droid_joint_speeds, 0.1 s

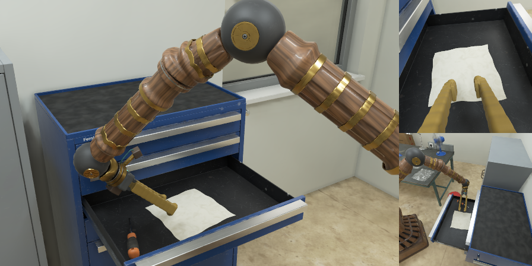R joints 7 52 85 -38 75 143, 864 -300 740, -44 -55 -71, -78 63 0, 41. Camera 508 754 1472, 21 -89 -40, -97 -23 1

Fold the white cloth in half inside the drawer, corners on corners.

[0.02, 0.04, 0.00, -0.02, -0.04, 0.02, 0.71]
